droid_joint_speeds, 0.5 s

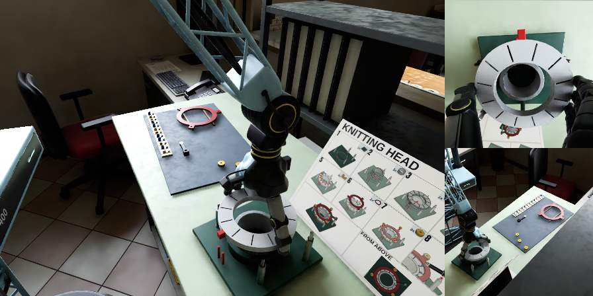R joints 24 37 19 108 -22 38 -91, 685 -112 127, 0 -3 -100, -17 99 -3, 152, tips 0 -95 174, 30 107 167, 0 111 165, -30 107 169. Torso joints 580. Base. Camera 476 -516 632, 23 79 -57, 96 -28 0

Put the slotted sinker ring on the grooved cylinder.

[-0.02, 0.05, -0.02, 0.00, -0.03, -0.05, 0.02, 0.00, 0.000, 0.000, 0.000, 0.000, 0.000, 0.000, 0.000, 0.000, 0.000, 0.000, 0.000, 0.000, 0.000, 0.000, 0.000, 0.000]
